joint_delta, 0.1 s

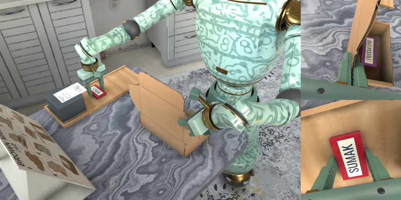R joints 64 35 -35 71 95 -129 -25, 605 -357 25, -1 -1 -100, 100 -6 -1, 52. L joints 67 23 -23 73 126 -120 -21, 614 140 164, -2 -76 -65, -100 4 -1, 2. Torso joints 212. Base. Camera 1082 493 752, -52 -55 -65, -70 72 -5

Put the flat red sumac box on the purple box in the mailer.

R501499500498499500499497 L500500500499501499500498 B500500500
